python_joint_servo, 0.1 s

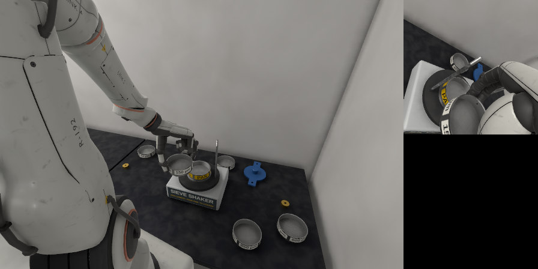R joints -33 -3 138 -68 51 75, 453 111 224, -9 -19 -98, 95 -32 -2, 94, tips 22 9 177, 34 124 178, 9 124 178, -14 61 79, -31 60 72. Torso joints 583. Base. Camera -13 -227 671, 77 39 -50, 45 -89 0
arm.servo_j([-0.573, -0.060, 2.415, -1.186, 0.885, 1.303])
arm.gripper.move(0.094)
arm.move_thumb(0.022, 0.009, 0.177)
arm.move_index(0.034, 0.124, 0.178)
arm.move_middle(0.009, 0.124, 0.178)
arm.move_ring(-0.014, 0.061, 0.079)
arm.move_little(-0.031, 0.060, 0.072)
torso.move(0.583)
base.move(0.000, 0.000, 0.000)

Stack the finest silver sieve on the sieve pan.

arm.servo_j([-0.442, -0.058, 2.401, -1.199, 0.704, 1.182])
arm.gripper.move(0.079)
arm.move_thumb(0.022, 0.027, 0.176)
arm.move_index(0.033, 0.118, 0.178)
arm.move_middle(0.009, 0.113, 0.177)
